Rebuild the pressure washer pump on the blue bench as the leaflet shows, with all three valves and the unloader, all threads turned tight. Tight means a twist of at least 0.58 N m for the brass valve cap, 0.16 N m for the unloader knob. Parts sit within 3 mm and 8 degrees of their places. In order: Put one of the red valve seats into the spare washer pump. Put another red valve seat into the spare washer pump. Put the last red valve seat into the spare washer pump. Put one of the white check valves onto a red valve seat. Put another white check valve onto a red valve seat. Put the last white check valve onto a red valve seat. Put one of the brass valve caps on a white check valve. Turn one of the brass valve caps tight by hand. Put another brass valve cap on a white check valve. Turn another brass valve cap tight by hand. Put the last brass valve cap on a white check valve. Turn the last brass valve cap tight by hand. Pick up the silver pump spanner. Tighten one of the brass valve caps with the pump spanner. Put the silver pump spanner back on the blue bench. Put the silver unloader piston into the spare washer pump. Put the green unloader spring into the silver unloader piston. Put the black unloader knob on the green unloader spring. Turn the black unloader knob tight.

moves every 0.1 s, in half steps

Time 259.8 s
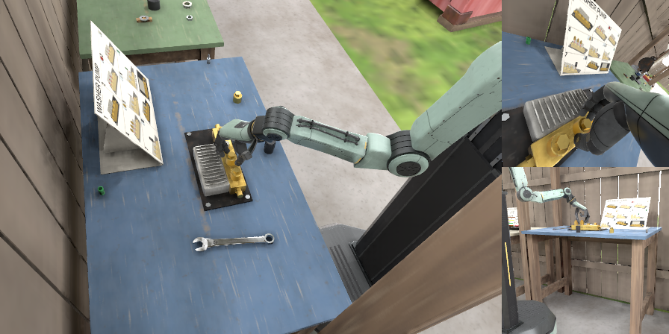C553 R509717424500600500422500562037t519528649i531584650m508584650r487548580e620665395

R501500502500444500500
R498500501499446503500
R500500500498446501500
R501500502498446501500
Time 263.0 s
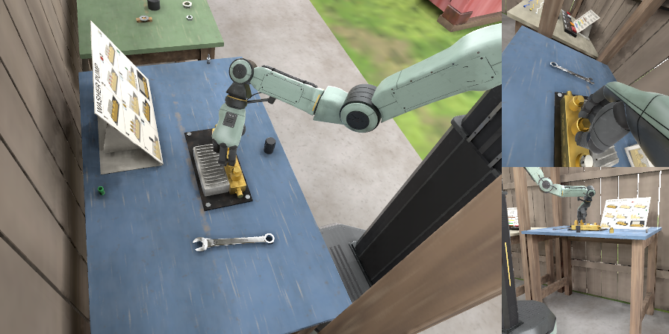C553 R509717425501600500463500407025t518532648i531577650m508576649r487549570e592651417

R501500497500582500500m499497499
R501500497501580502500t503511498r500501498
R501500497501576502500
R501500497501574502500
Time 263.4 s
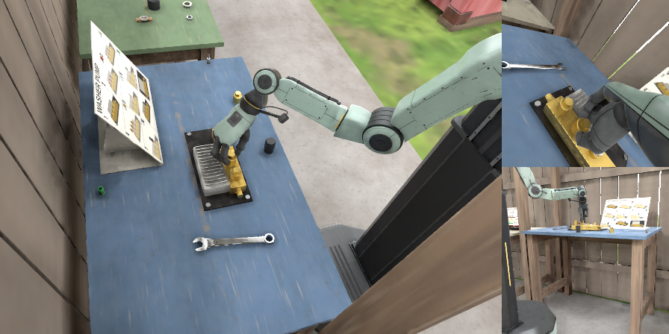C553 R509717425501600499417500445025t518532648i531577650m508576648r487551568e608661408

R501500497501568502500
R501500497501564502500
R500500496500562500500
R500500496502558499500
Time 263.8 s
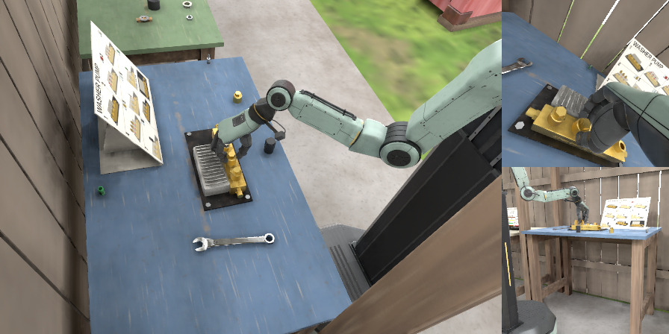C553 R509717425500600499400500492025t517532648i530577650m508577649r487551567e618665401

R500500496503556501500
R500500496503556501500
R500500496500556500500
R498500496500556500500
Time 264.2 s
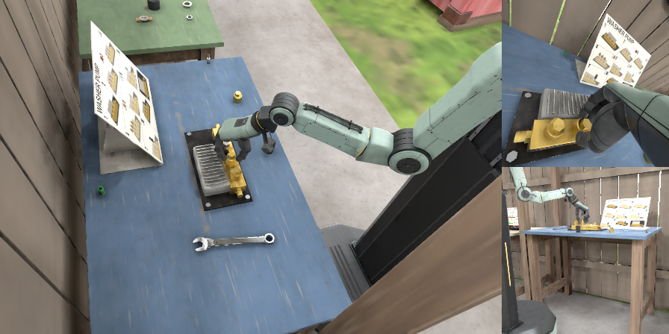C553 R509717425500600499406500534025t517533648i530577650m507577649r487551567e622666397

R499500498502556499500
R499500498502556499500
R499500498502558499500
R499500498502560499500
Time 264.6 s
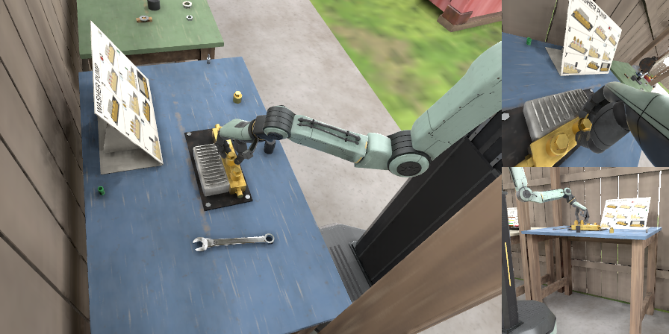C553 R509717425500600499429500570025t518533648i531577650m508578649r487551567e619665395

R499500498502562499500
R499500498502568499500
R499500498499574498500
R499500498499576498500
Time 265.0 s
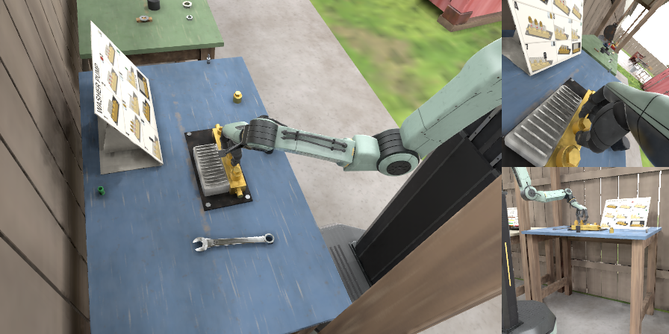C553 R509717425499600499472500596025t518533648i531577650m508578649r487551567e608662393

R499500498501578497500
R499500498501582497500m500494498r500501500
R499500498501584497500
R499500498501582497500
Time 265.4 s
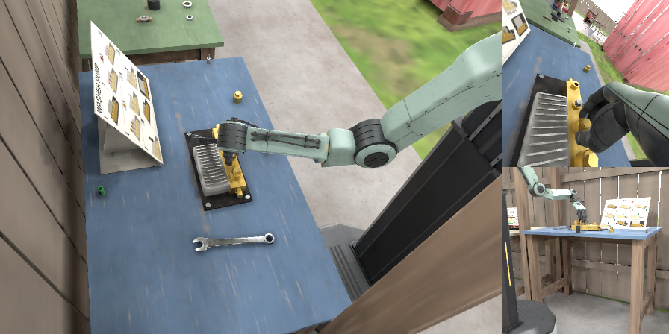C553 R509717425498600500533500594025t519533648i531577650m508578649r487552567e590654393

R499500498499580498500
R499500498499574498500
R499500498498568496500
R499498498499562498500t502507498i499495499m500496499
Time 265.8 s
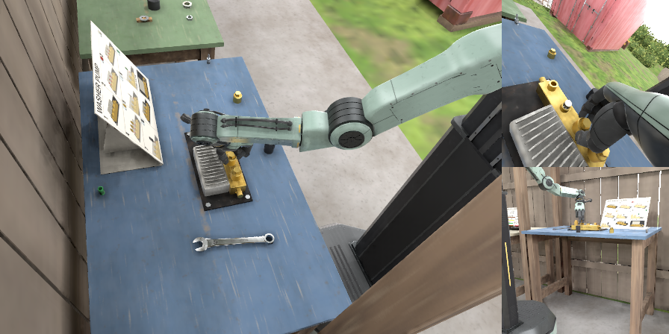C553 R509717425499600501578500562025t519534648i531577650m508578649r487552567e572640396

R499498498499538498500t500503500i500498500m500498500
R499500498497510499500t499500500i500501500m500501500
R499500498497494499500t500499500
R502500499500488500500
